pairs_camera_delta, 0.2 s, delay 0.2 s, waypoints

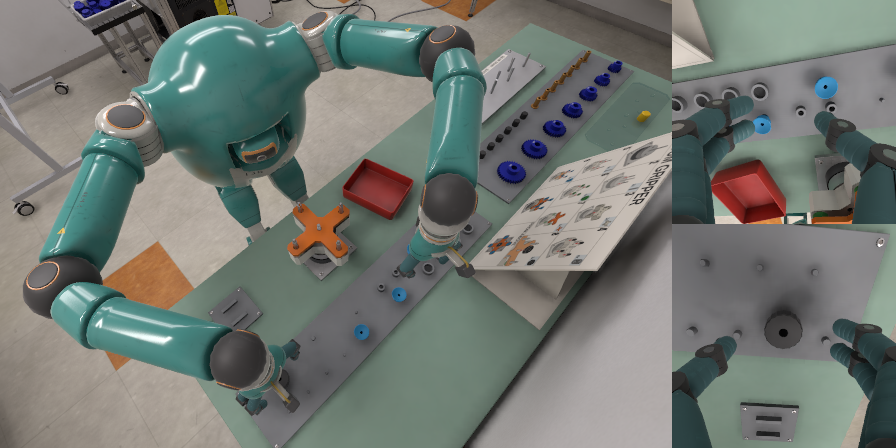R -115 294 650, 6 49 87, -63 69 -35, 82, tips 0 -50 145, 12 49 147, -12 49 147. L 176 77 666, 10 47 88, -86 49 -16, 51, tips 0 35 145, 12 -34 147, -12 -33 146. Base. Camera 756, -5 -50 -87

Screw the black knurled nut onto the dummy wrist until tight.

R: rotation rx=-0.2 ry=+0.1 rz=+0.1 grip=-16 thumb thumb_x=+0 thumb_y=+11 thumb_z=+0 index index_x=+0 index_y=-10 index_z=+0 middle middle_x=+0 middle_y=-10 middle_z=+0 | L: position x=+0 y=+0 z=+1 rotation rx=+0.0 ry=+0.5 rz=+0.2 grip=+1 thumb thumb_x=+0 thumb_y=+0 thumb_z=+0 index index_x=+0 index_y=-1 index_z=+0 middle middle_x=+0 middle_y=+0 middle_z=+0 | base forward=+0 left=+0 turn_left=+0.0
